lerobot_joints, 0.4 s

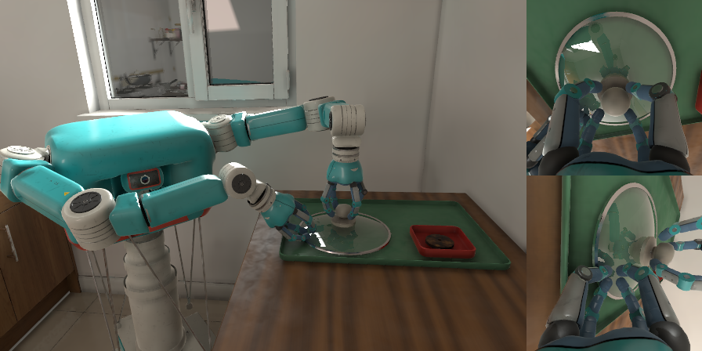R joints 92 2 -59 65 -113 53 -119, 510 249 27, 25 69 -67, 88 12 45, 13, tips 0 -13 123, 13 0 123, 0 13 123, -13 0 123. L joints 94 70 -71 86 -79 97 115, 536 339 62, -1 1 -100, 23 97 0, 47, tips 0 30 123, 31 0 123, 0 -31 123, -30 0 123. Torso joints 247. Base. Camera 1089 -251 433, -79 52 -33, 56 83 -4
{"right_j1.pos": 92.0, "right_j2.pos": 2.4, "right_j3.pos": -58.8, "right_j4.pos": 64.9, "right_j5.pos": -112.9, "right_j6.pos": 52.6, "right_j7.pos": -119.4, "right_grip.pos": 10, "right_thumb_x.pos": 0.0, "right_thumb_y.pos": -13.3, "right_thumb_z.pos": 123.2, "right_index_x.pos": 13.0, "right_index_y.pos": 0.0, "right_index_z.pos": 123.2, "right_middle_x.pos": 0.0, "right_middle_y.pos": 12.8, "right_middle_z.pos": 123.1, "right_ring_x.pos": -12.9, "right_ring_y.pos": 0.0, "right_ring_z.pos": 123.2, "left_j1.pos": 94.3, "left_j2.pos": 70.0, "left_j3.pos": -70.9, "left_j4.pos": 86.1, "left_j5.pos": -79.4, "left_j6.pos": 96.6, "left_j7.pos": 114.6, "left_grip.pos": 38, "left_thumb_x.pos": 0.0, "left_thumb_y.pos": 30.2, "left_thumb_z.pos": 122.6, "left_index_x.pos": 30.7, "left_index_y.pos": 0.0, "left_index_z.pos": 123.3, "left_middle_x.pos": 0.0, "left_middle_y.pos": -30.6, "left_middle_z.pos": 123.3, "left_ring_x.pos": -30.4, "left_ring_y.pos": 0.0, "left_ring_z.pos": 123.0, "t1.pos": 246.9, "forward.pos": 0.0, "left.pos": 0.0, "turn_left.pos": 0.0}

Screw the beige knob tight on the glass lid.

{"right_j1.pos": 91.9, "right_j2.pos": 2.3, "right_j3.pos": -59.0, "right_j4.pos": 64.6, "right_j5.pos": -112.9, "right_j6.pos": 52.6, "right_j7.pos": -119.5, "right_grip.pos": 12, "right_thumb_x.pos": 0.0, "right_thumb_y.pos": -15.8, "right_thumb_z.pos": 124.3, "right_index_x.pos": 13.3, "right_index_y.pos": 0.0, "right_index_z.pos": 123.3, "right_middle_x.pos": 0.0, "right_middle_y.pos": 12.9, "right_middle_z.pos": 123.5, "right_ring_x.pos": -18.5, "right_ring_y.pos": 0.0, "right_ring_z.pos": 125.6, "left_j1.pos": 95.3, "left_j2.pos": 70.3, "left_j3.pos": -72.4, "left_j4.pos": 86.1, "left_j5.pos": -78.7, "left_j6.pos": 95.8, "left_j7.pos": 161.5, "left_grip.pos": 30, "left_thumb_x.pos": 0.0, "left_thumb_y.pos": 26.7, "left_thumb_z.pos": 123.6, "left_index_x.pos": 25.7, "left_index_y.pos": 0.0, "left_index_z.pos": 123.3, "left_middle_x.pos": 0.0, "left_middle_y.pos": -25.6, "left_middle_z.pos": 123.3, "left_ring_x.pos": -25.9, "left_ring_y.pos": 0.0, "left_ring_z.pos": 123.0, "t1.pos": 246.7, "forward.pos": 0.0, "left.pos": 0.0, "turn_left.pos": 0.0}
